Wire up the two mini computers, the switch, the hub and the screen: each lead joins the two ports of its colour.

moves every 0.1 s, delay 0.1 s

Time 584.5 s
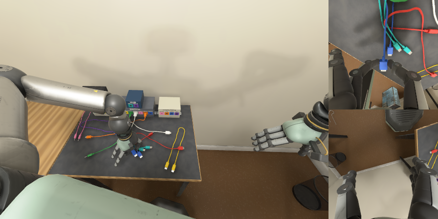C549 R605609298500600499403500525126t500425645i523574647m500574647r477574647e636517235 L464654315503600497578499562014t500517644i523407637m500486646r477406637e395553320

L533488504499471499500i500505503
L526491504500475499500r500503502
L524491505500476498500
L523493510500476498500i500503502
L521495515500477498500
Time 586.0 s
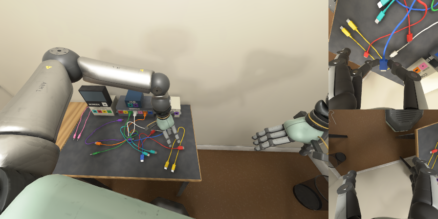C549 R604608298500600499403500525126t500425645i523574647m500574647r477574647e636516234 L504643337509599506446500584014t500517644i523420644m500486646r477413641e428550334

Re501498504 L516507534502468499500e529493504
L519514548503460499500e534505504
L513524552503459499500e533520502
L507531550503462498500e530525501
L500534540502474499500e524525499
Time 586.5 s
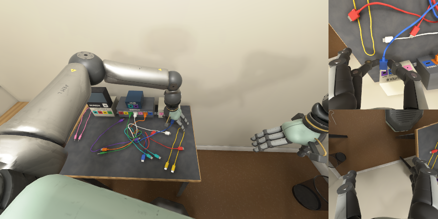C549 R604610298500600499403500525126t500425645i523574647m500574647r477574647e636517235 L514651359504599513406499535014t500517644i523422645m500486646r477413641e443554336

L497528531502486499500e519524499
L497517520e512518499
L498506512501499500500
L499499505
L499499501
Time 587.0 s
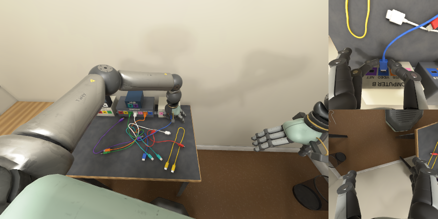C549 R604609298500600499403500525126t500425645i523574647m500574647r477574647e636517234 L514664374501599515400499509014t500517644i523422645m500486646r477413641e452563335

hold
hold
hold
hold
L498499499
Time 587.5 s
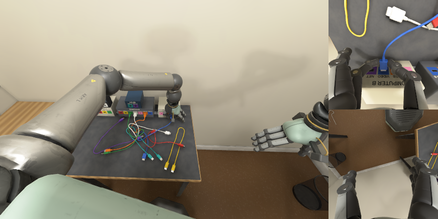C549 R604609298500600499403500525126t500425645i523574647m500574647r477574647e636517234 L514664375501599516400499509014t500517644i523422645m500486646r477413641e452563335

hold
hold
L499501500499500498500
L498503501
L498503503499500498500
L499501504
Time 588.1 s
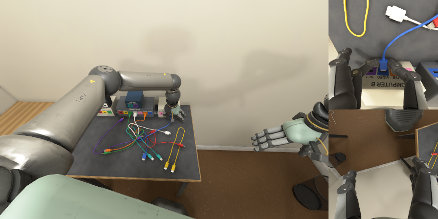C549 R604609298500600499403500525126t500425645i523574647m500574647r477574647e636517234 L514665375502599514400501509014t500517644i523422645m500486646r477413641e451564335

L499499504
L499499504
hold
hold
hold
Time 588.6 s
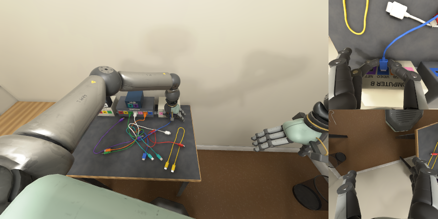C549 R604609298500600499403500525126t500425645i523574647m500574647r477574647e636517235 L514665377503599514400502509014t500517644i523422645m500486646r477413641e451564335

L499499504t500480491m500530484
L499499506500500500500t500479490m500531483
L499499506
L499498506
L499499504501500500500
L499499502
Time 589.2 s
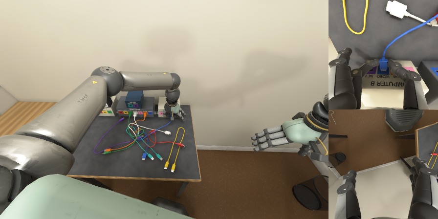C549 R604609298500600499403500525126t500425645i523574647m500574647r477574647e636517235 L514665378503599513400502510014t500517644i523422645m500486646r477413641e453564335

hold
L499498502
hold
hold
L499498506500500499500t500476488m500536478r500499499
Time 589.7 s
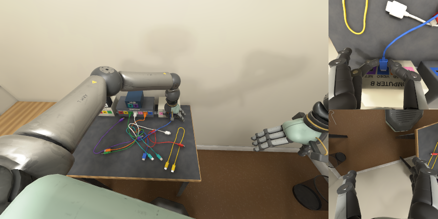C549 R604609298500600499403500525126t500425645i523574647m500574647r477574647e636517235 L514665377503599513400502510014t500517644i523422645m500486646r477413641e452564335

L498498509499500499500t500473486m500540474
L498498511t500472486r500501500
L499499510m500541473r500503501
L499499506t500473485r500504502
L499499501r500505503
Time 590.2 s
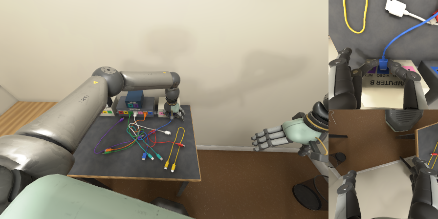C549 R604609299500600500403500525126t500425645i523574647m500574647r477574647e636517236 L514665379503599511401502510013t500516644i523422645m500486645r477414642e453565336

L499499500501499499500r500505503
hold
Lr500501500
hold
L499498502t500471484m500543470r500500499
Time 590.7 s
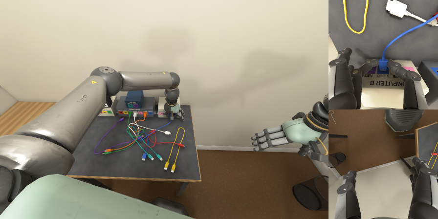C549 R604609298500600499403500525126t500425645i523574647m500574647r477574647e636517235 L514665377504599512400503509013t500516643i523422645m500486645r477420645e452564335

L499499506t500469482m500545467r500502501
L498499510500500498500m500546467
L498498513501499498500r500502501
L498498513
L500500505
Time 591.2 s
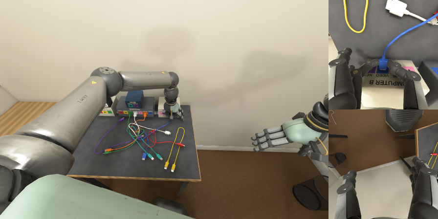C549 R604609298500600500403500525126t500425645i523574647m500574647r477574647e636517236 L514665380505599511401504509013t500516643i523422645m500485645r477422645e452565336

L500499501
L500499500
hold
hold
hold
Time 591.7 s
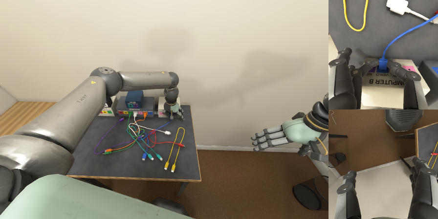C549 R604609298500600499403500525126t500425645i523574647m500574647r477574647e636517235 L514665379505599512400504509013t500516643i523422645m500486645r477422645e452565335

Lt500483493m500527487
L499499501500500500500t500499500m500501500
Lt500501500m500500501
Lm500500499
Lt500500499m500500499
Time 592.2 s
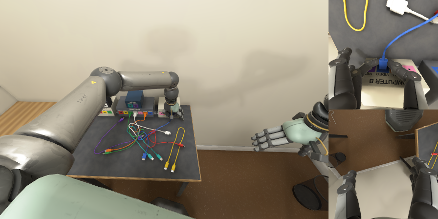C549 R604609298500600499403500525126t500425645i523574647m500574647r477574647e636517235 L514665379505599512400504509017t500518644i523422645m500483647r477422645e452565335

Lt500500499m500500499
Lt500502500m500499500
L499499499m500499500
L499498499t500501500
L499495499
L498488496
L496478492500501500500
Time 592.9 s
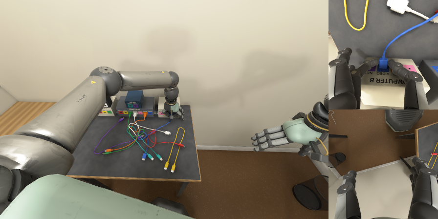C549 R604609298500600499403500525126t500425645i523574647m500574647r477574647e636517234 L514664379505599512400504509021t500520644i523422645m500482646r477422645e451564335

L484474485500504500500i500491495m500498500r500491495
L466477476499508500500t500501501i500486492r500484491
L451484473499511500500t500502501i500482488m500498500r500483490e445485497
L443493475499512501500i500487491r500485490
L440498482498514501500i500489492m500499501r500490492
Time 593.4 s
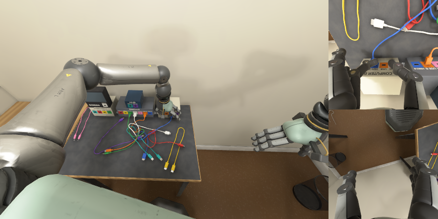C549 R604609298500600499403500525126t500425645i523574647m500574647r477574647e636517234 L501653370506599512402504520023t500521644i523410638m500480646r477409638e432556334

L438500490498515501500r500493494
L437500497499515502500i500496497
L439500500499515502500
L438500502499516501500i500499499e460495478
L438499504500515501500t500501501e463494477
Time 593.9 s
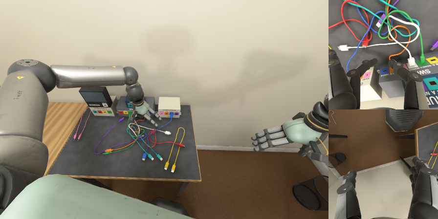C549 R604609298500600499403500525126t500425645i523574647m500574647r477574647e636517234 L468652366506599508411502546025t500522644i523398630m500479647r477398630e403554325

L440499509500514501500e472497480
L441501517500514502500e482498486
L447510521500513502500e490503493
L455523519500512501500i500498498e498509499
L465533513501510501500e502512502
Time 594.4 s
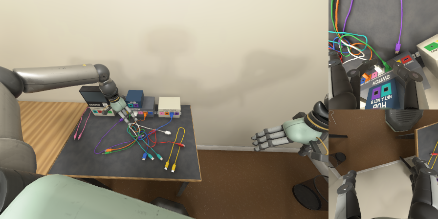C549 R605609298500600499403500525126t500425645i523574647m500574647r477574647e637517235 L436654373507600506427501568026t500523645i523399631m500479647r477398629e389552315

L481536504501506501500
L491529499
L498513498
hold
hold
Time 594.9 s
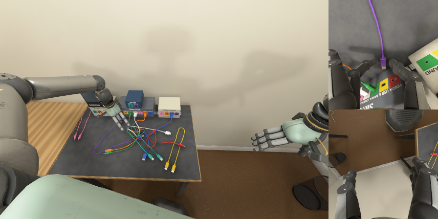C549 R604609298500600499403500525126t500425645i523574647m500574647r477574647e637517234 L425670376507600505434501575026t500523645i523399631m500479647r477398629e390559315

hold
hold
hold
L501499500
L502498500
hold
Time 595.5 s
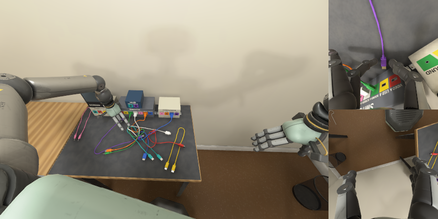C549 R604609298500600499403500525126t500425645i523574647m500574647r477574647e637517235 L426670376507600505434500575026t500523645i523399631m500479647r477398629e390559315

hold
hold
L500504500500501500500t500498500m500501500
L501508502
L501509502
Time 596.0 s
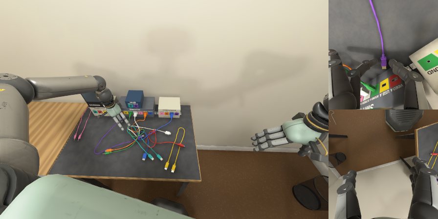C549 R604609298500600499403500525126t500425645i523574647m500574647r477574647e637517235 L426671377507600505434501576025t500522645i523399631m500480647r477398629e391559316

L501507500
L500504499
hold
hold
hold
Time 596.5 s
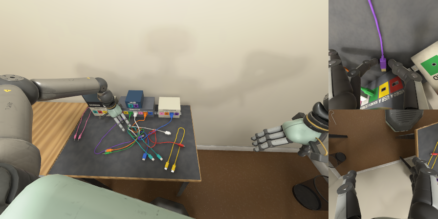C549 R604609298500600499403500525126t500425645i523574647m500574647r477574647e637517235 L426674378507600505434500576023t500521645i523399631m500480647r477398629e392561317

L499504498t500498500i500498498m500503500
L499507497t500494500m500506500
L498507497
hold
L498507496t500494500m500506500
L498507495499501500500t500494500m500506500
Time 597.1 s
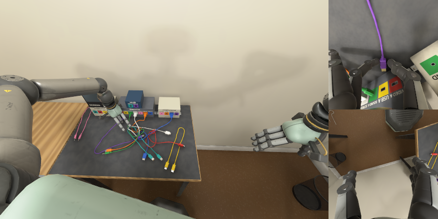C549 R604610298500600499403500525126t500425645i523574647m500574647r477574647e636517236 L426674378507600506434500575017t500519645i523400631m500484647r477398629e392561318

L499505495t500494500
L498501493t500494498i500498498m500506498
L495490488499499500500t500486494i500501500m500517492r500503503
L490477484499496500500t500480491i500504503m500527486r500506505
L479468477500483499500t500479490i500506505m500530484r500506505
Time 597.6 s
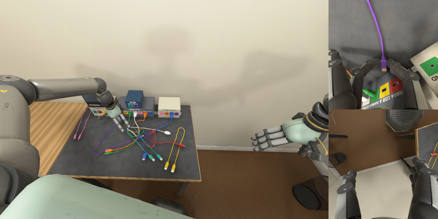C549 R604609298500600499403500525126t500425645i523574647m500574647r477574647e636517234 L425672375506600506435500576011t500516646i523401632m500488647r477398630e390560315

L467470470500470499500i500505504r500506505
L461479468500463499500i500503502r500506505
L461488469499460499500i500503502r500507505
L464495470499459500500r500507505
L468498470500460500500i500503502r500507504
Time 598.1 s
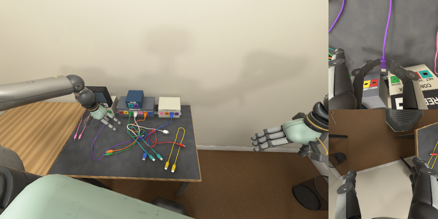C549 R605609298500600499403500525126t500425645i523574647m500574647r477574647e637517235 L408659362503600508405500531009t500514645i523409639m500488647r477407637e373557296

L470500469500459500500i500503502r500507504
L471500469499460500500
L471501469499459500500i500502501r500506503
L472501470500459500500
L473501470500460500500e492502472
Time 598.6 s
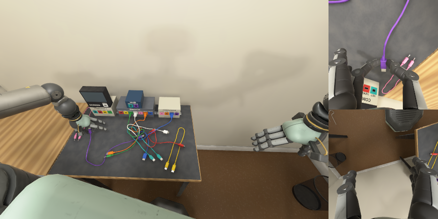C549 R605609298500600499403500525126t500425645i523574647m500574647r477574647e637517235 L390659345496600507411500455009t500514645i523413641m500488647r477416643e364558279

L474501469500460500500i500502501r500504501e493504472
L476501465500459500500e493504469
L479502462500460500500i500503501r500502501e494504469
L482503457500459500500e495504465
L484504453499460500500i500503501e496500465
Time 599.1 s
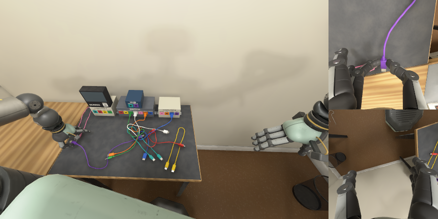C549 R605609298500600499403500525126t500425645i523574647m500574647r477574647e637517235 L376660327492600503468500405009t500514645i523416642m500488647r477422645e360559262

L484509450499461500500i500505502e497495463
L484515451500465500500
L488522463500478500500
L493526478500492500500
L496520490
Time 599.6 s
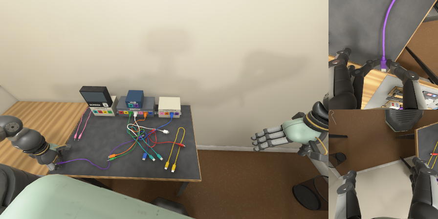C549 R605609299500600499403500525126t500425645i523574647m500574647r477574647e637517236 L367667303492600497531500405009t500514645i523421644m500488647r477422645e359558244

L499510497
hold
L501501499
hold
hold
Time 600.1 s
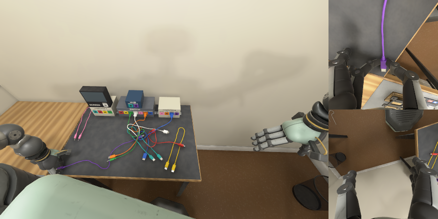C549 R605609299500600499403500525126t500425645i523574647m500574647r477574647e637517236 L366673301492600497532500405009t500514645i523422645m500488647r477422645e359558244

L502498507500504500500
L504496514500510500500
L504496515500521500500e500502510
L503497512500529500500
L504498513501523500500
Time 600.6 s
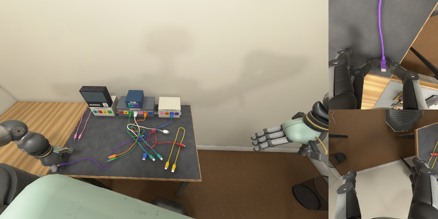C549 R605609299500600499403500525126t500425645i523574647m500574647r477574647e637517235 L368672305491600498516499401009t500514645i523422645m500488647r477422645e359559247

L504500514501514500500
L502502509
L501503503
L501502500500500500500
hold
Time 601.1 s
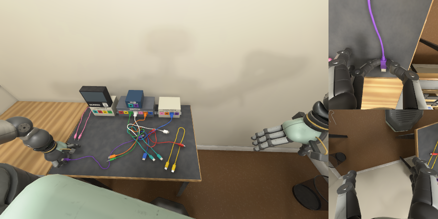C549 R605609298500600499403500525126t500425645i523574647m500574647r477574647e637517235 L369672311491600501491500400009t500514645i523422645m500488647r477422645e359558252

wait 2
Lt500485494m500523489
L500500499t500495498m500508497
L500499499t500501500m500500501
Lm500499500
L501498499
L501496499500501500500t500500499m500499500
